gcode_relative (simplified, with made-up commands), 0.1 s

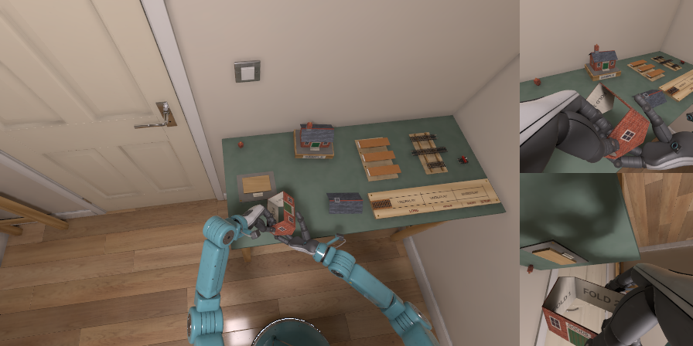R 588 11 148, 83 42 36, -4 69 -72, 95, tips 15 -8 124, 21 101 126, 4 104 125. L 566 63 174, -35 -60 -72, -93 28 21, 0, tips 15 -39 124, 20 -52 125, 5 -51 123. Base. Camera 368 151 1026, 42 -8 -90, -14 -99 2

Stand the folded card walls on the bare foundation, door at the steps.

T1 G91 G1 X0.5 Y1.1 Z-0.7 A1.0 B0.7 C0.5 S73.8
T1 M100 (index) 0.0 5.1 -0.1
T1 M100 (middle) 0.0 -3.1 0.0
